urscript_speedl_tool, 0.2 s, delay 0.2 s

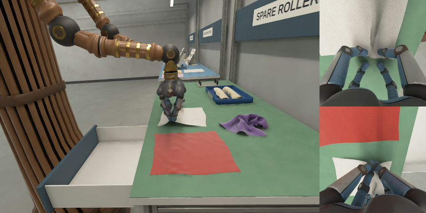R 39 317 709, 0 100 -4, -63 3 77, 6, tips 0 -6 182, 6 7 182, 2 20 174, -8 5 183. L 64 349 954, 0 100 5, -78 3 -63, 45, tips 0 33 177, 32 -1 177, 0 -32 177, -32 0 177. Base. Camera 1186, -2 34 94, 100 7 0

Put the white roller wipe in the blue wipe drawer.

speedl(in_tool([0.000, 0.000, 0.000, 0.00, 0.00, 0.00]), a=5) # right
rq_move(255) # right
set_thumb([0.000, 0.000, 0.000]) # right
set_index([0.000, 0.000, 0.000]) # right
set_middle([0.000, 0.000, 0.000]) # right
set_ring([0.000, 0.000, 0.000]) # right
speedl(in_tool([0.006, 0.003, 0.001, 0.00, 0.00, 0.00]), a=5) # left
rq_move(199) # left
set_thumb([0.000, 0.000, 0.000]) # left
set_index([-0.005, 0.002, -0.001]) # left
set_middle([0.000, 0.000, 0.000]) # left
set_ring([0.000, 0.000, 0.000]) # left
set_base([0.000, 0.000, 0.00])
